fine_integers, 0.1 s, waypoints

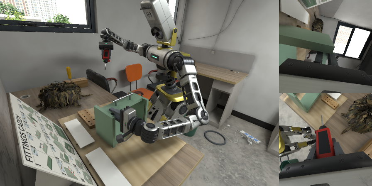R 384 -282 301, 13 53 -84, 96 -27 -2, 42. L 473 295 171, 49 -87 0, 0 0 100, 16. Base. Camera 587 832 533, -38 -82 -43, -92 39 6
38426,-28154,30060,-21679,-16345,-6239,4187,47297,29520,17095,15368,3980,3976,1583,0,0,0

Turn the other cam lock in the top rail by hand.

38414,-28171,30152,-21644,-16289,-6289,3186,47176,29534,16895,15069,5342,5334,0,-4,-3,-2
